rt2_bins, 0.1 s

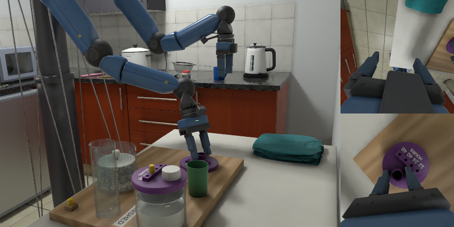R 624 -128 56, 34 -20 -92, -52 -86 0, 43. L 596 229 280, 0 0 -100, 0 -100 0, 94. Base. Camera 996 -1082 456, -44 87 -25, 90 44 -4

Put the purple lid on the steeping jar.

0 128 128 128 128 128 128 246 128 128 128 128 128 128 0 128 128 128
